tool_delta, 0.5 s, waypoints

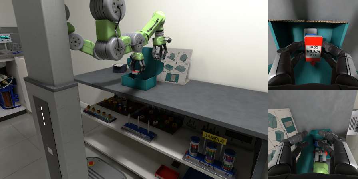R 178 189 1176, 9 99 12, -67 15 -73, 28, tips 19 -22 146, 18 22 147, -18 22 147, -18 -22 147. L 24 310 1275, -1 100 0, -80 -1 59, 41, tips 19 29 146, 18 -28 146, -18 -28 146, -18 29 146. Base. Camera 421, 0 34 94, 100 0 0

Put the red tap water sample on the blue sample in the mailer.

R500500500t500500500i500500501m500500500r500500500 L498486500501499500485t500488497i500518495m500518495r500481494 B500500500
